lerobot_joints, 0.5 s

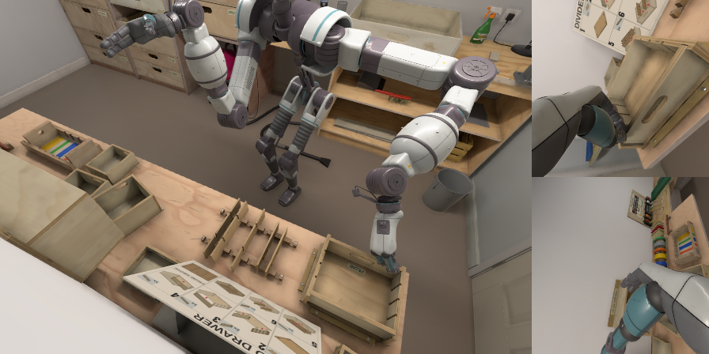R joints 70 -21 -4 132 -11 -91 96, 729 -39 540, 72 69 8, 67 -67 -32, 119, tips 21 -14 152, 30 130 154, 6 130 155. L joints 104 104 -94 108 34 -55 37, 494 832 105, -17 55 -82, -95 -32 -2, 0, tips 21 -51 154, 29 -65 154, 6 -68 154. Torso joints 421. Base. Camera 982 756 849, -46 -44 -77, -71 70 3
{"right_j1.pos": 69.9, "right_j2.pos": -21.4, "right_j3.pos": -4.5, "right_j4.pos": 131.6, "right_j5.pos": -10.5, "right_j6.pos": -91.1, "right_j7.pos": 95.6, "right_grip.pos": 100, "right_thumb_x.pos": 21.3, "right_thumb_y.pos": -13.6, "right_thumb_z.pos": 151.9, "right_index_x.pos": 29.9, "right_index_y.pos": 129.6, "right_index_z.pos": 153.6, "right_middle_x.pos": 5.8, "right_middle_y.pos": 130.3, "right_middle_z.pos": 154.5, "left_j1.pos": 103.5, "left_j2.pos": 103.8, "left_j3.pos": -94.1, "left_j4.pos": 107.6, "left_j5.pos": 33.9, "left_j6.pos": -54.9, "left_j7.pos": 37.3, "left_grip.pos": 0, "left_thumb_x.pos": 20.9, "left_thumb_y.pos": -50.5, "left_thumb_z.pos": 153.5, "left_index_x.pos": 29.1, "left_index_y.pos": -65.2, "left_index_z.pos": 153.9, "left_middle_x.pos": 6.2, "left_middle_y.pos": -67.6, "left_middle_z.pos": 153.7, "t1.pos": 421.1, "forward.pos": 0.0, "left.pos": 0.0, "turn_left.pos": 0.0}

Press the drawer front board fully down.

{"right_j1.pos": 70.1, "right_j2.pos": -21.4, "right_j3.pos": -4.4, "right_j4.pos": 131.6, "right_j5.pos": -10.6, "right_j6.pos": -91.3, "right_j7.pos": 95.6, "right_grip.pos": 100, "right_thumb_x.pos": 21.3, "right_thumb_y.pos": -13.5, "right_thumb_z.pos": 151.9, "right_index_x.pos": 30.0, "right_index_y.pos": 129.5, "right_index_z.pos": 153.6, "right_middle_x.pos": 5.7, "right_middle_y.pos": 130.2, "right_middle_z.pos": 154.5, "left_j1.pos": 103.4, "left_j2.pos": 104.0, "left_j3.pos": -92.5, "left_j4.pos": 107.5, "left_j5.pos": 36.2, "left_j6.pos": -55.8, "left_j7.pos": 35.0, "left_grip.pos": 0, "left_thumb_x.pos": 21.4, "left_thumb_y.pos": -54.3, "left_thumb_z.pos": 152.5, "left_index_x.pos": 30.1, "left_index_y.pos": -64.9, "left_index_z.pos": 154.2, "left_middle_x.pos": 6.3, "left_middle_y.pos": -67.9, "left_middle_z.pos": 153.7, "t1.pos": 420.1, "forward.pos": 0.0, "left.pos": 0.0, "turn_left.pos": 0.0}
